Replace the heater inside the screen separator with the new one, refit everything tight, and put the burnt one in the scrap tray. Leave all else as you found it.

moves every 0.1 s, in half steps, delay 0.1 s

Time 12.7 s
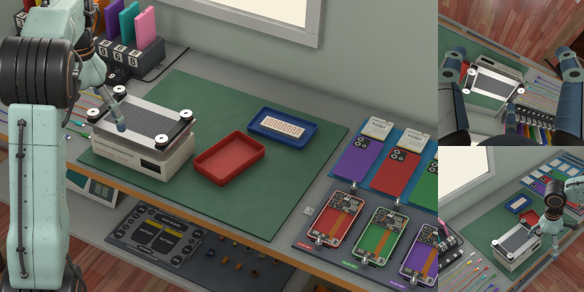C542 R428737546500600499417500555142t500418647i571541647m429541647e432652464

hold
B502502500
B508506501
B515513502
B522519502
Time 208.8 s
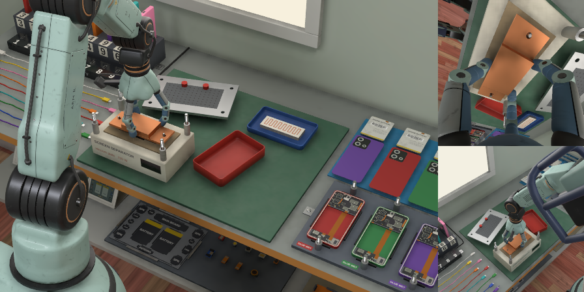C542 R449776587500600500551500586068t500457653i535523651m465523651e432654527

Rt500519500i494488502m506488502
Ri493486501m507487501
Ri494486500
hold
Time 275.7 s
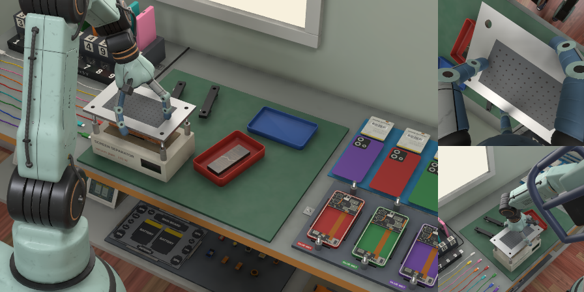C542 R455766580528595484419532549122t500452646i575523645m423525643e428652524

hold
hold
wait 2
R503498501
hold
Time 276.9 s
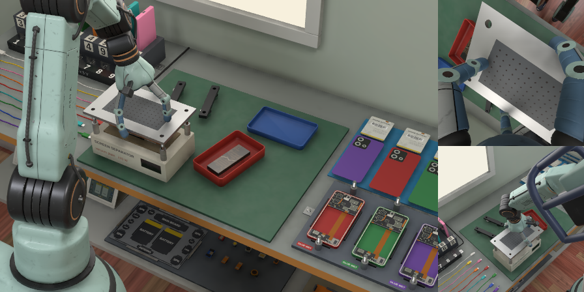C542 R455768580528595483419532549122t500452646i575523645m423525643e428653525

R500506500
R497502499
hold
hold
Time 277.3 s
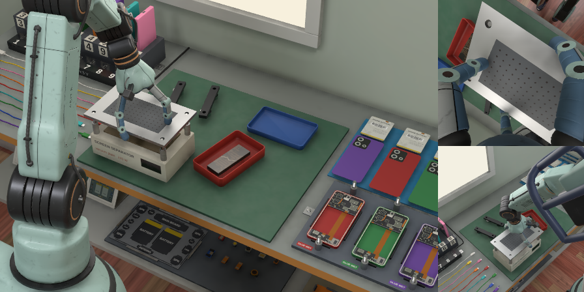C542 R455769580528595483419532549122t500452646i575523645m423525643e428653526

hold
R500508500
R500516500
R500518500
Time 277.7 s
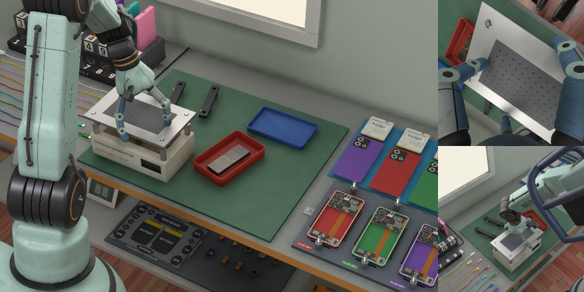C542 R455771580528595483419532549122t500452646i575523645m423525643e429654528

R500514500
R500510500
R500506500
R500504500
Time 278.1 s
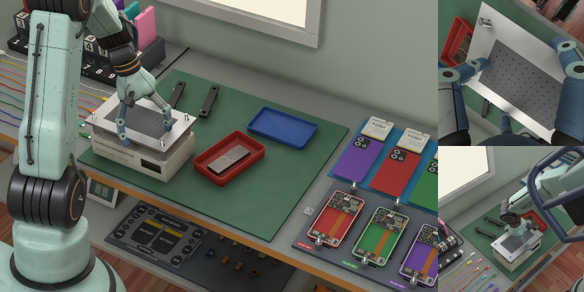C542 R455775580528595483419532549122t500452646i575523645m423525643e429655530

hold
hold
R499502498i483493505m517493505
R501502497500500500500i494499502m506498502
Rt500499500i501501500m499501500
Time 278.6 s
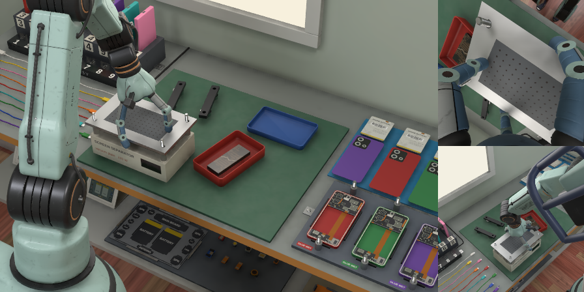C542 R455775580528594483419533549122t500452646i575522645m423525643e429655530

R504502498t500497501i502502500m497502500
R505502497t500494501i503503500m496503500
Rt500473502i509514495m491511496
R504500498t500453490i516525486m486521488
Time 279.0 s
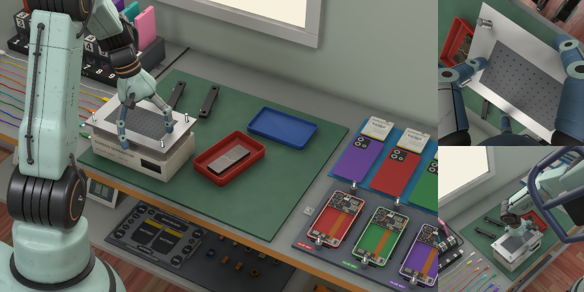C542 R456775580528594483419533549133t500448647i580526644m418528642e429655530

R504500498t500457487i517526483m490519489
R504500498t500476490i504514493m499511496
R504500498t500494497i494503502m507504503
R505500497t500501501i491498506
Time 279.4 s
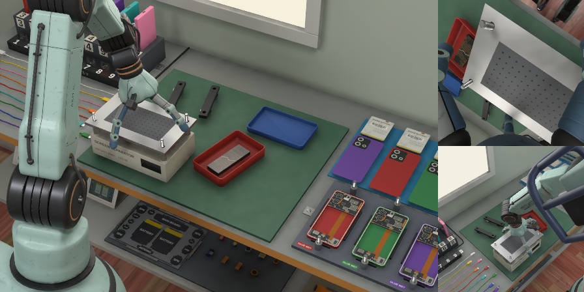C542 R456775579528595483419533549142t500402637i591550633m410547634e430655530

Rm506500503
R502500499
Ri498500501
hold
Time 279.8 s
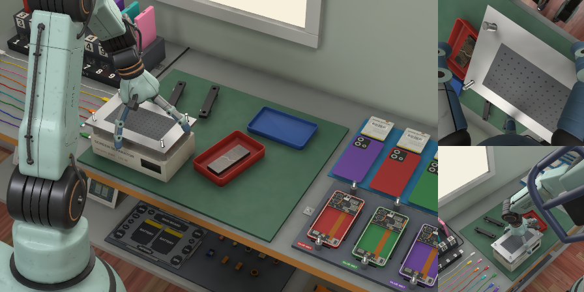C542 R457775579528595483419533549142t500404638i583548638m417548638e430655530

hold
R500488500
R500474500
R500460500
R500454500
